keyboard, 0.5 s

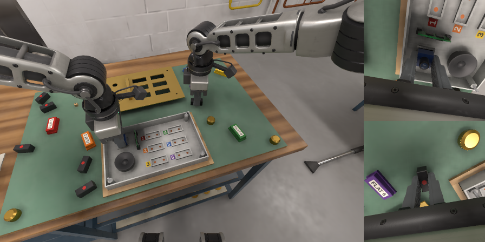R 50 416 400, 0 100 0, -7 0 -100, 15. L -169 407 243, 0 100 0, 30 0 -96, 25. Base. Head 0 53. Camera 450, 0 80 60, 100 0 0

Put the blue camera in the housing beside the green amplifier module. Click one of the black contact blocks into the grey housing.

R> x15 L> f8 x24
